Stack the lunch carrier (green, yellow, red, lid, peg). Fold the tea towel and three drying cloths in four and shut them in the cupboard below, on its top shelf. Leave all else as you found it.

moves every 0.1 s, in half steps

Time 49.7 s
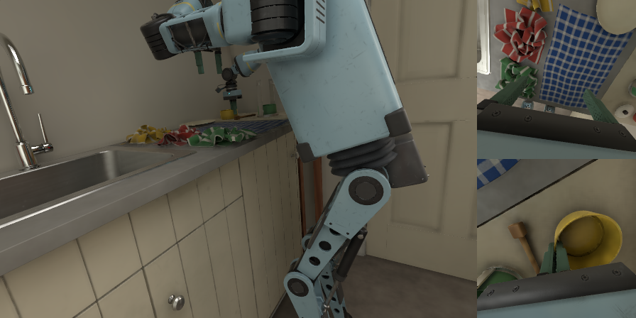C515 R490531611500600500431500573003e554454574 L476481503500600500551500586110e453458437

hold
R500498500
R500494500
R500484500
R501474498
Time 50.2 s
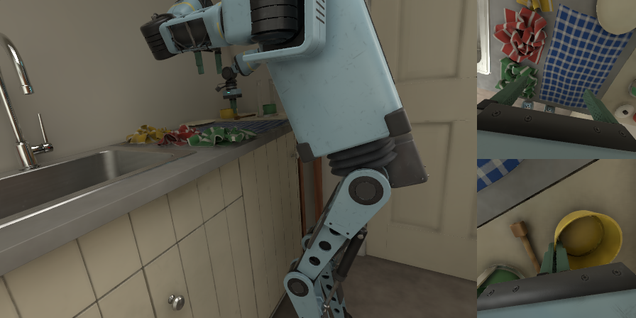C515 R490529611500600500431500573003e554453574 L476481503500600500551500586110e453458437

R503464497
R508454497
R516442494500498500500
R524432491
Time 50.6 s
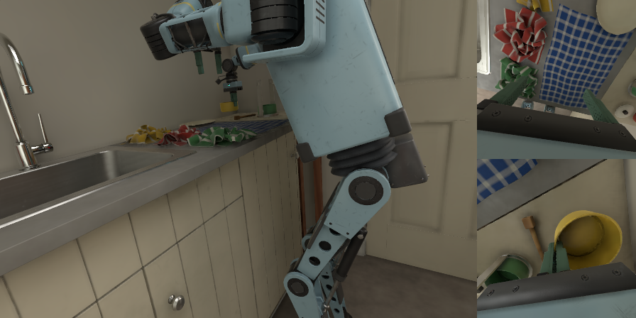C515 R493518610500600500431500572003e558448575 L476481503500600500551500586110e453458437

R529422488
R530418487
R530418487498498499500
R531418487
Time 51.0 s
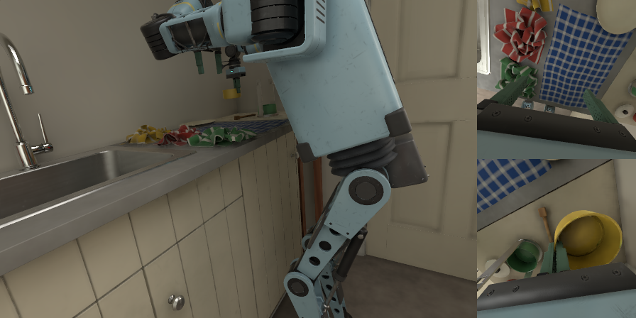C515 R499500607500600500430501571003e568439575 L476481503500600500551500586110e453458437

R531418489500498500500
R531418487
R534424486500498500500
R538434483
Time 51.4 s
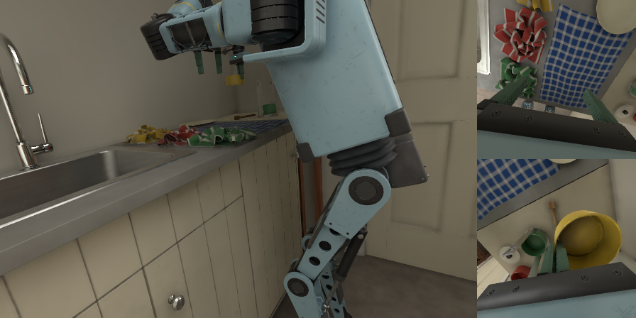C515 R506484605500600500429500571003e576433574 L476481503500600500551500586110e453458437

R548454479500498500500
R556474476500496500500
R562490472
R565498469498498499500
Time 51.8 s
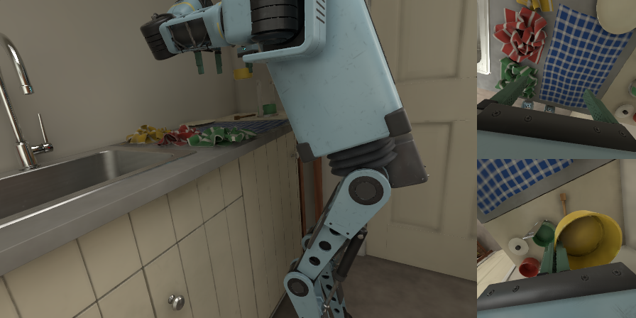C515 R520478599500600500428500569003e590433574 L476481503500600500551500586110e453458437

R567502470498498499500
R565500469
R565500469500496500500
R565500471
